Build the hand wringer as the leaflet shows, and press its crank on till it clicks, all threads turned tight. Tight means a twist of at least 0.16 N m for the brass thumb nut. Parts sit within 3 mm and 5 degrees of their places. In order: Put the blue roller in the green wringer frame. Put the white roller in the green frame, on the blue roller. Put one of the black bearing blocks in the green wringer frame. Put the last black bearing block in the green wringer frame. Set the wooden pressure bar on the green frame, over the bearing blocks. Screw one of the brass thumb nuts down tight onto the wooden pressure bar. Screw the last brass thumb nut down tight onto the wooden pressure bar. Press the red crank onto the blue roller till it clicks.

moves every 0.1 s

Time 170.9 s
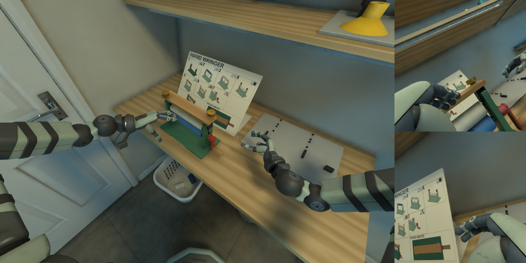C548 R555616345429526565568500574060t513503604i520576605m505576605r492534555e613560277 L477607350567574505438560450081t513510603i518411604m503411605r489410602e401549287

hold
hold
hold
hold
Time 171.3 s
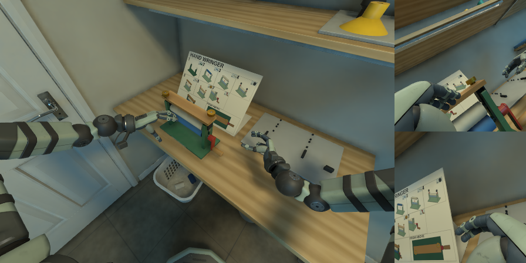C548 R555616345429526565568500574060t513503604i520576605m505576605r492534555e613560277 L477607350567574505438560450081t513510603i518411604m503411605r489410602e401549287

hold
hold
hold
hold
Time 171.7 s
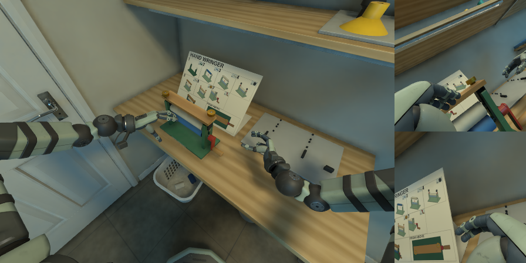C548 R555616345429526565568500574060t513503604i520576605m505576605r492534555e613560277 L477607350567574505438560450081t513510603i518411604m503411605r489410602e401549287

done
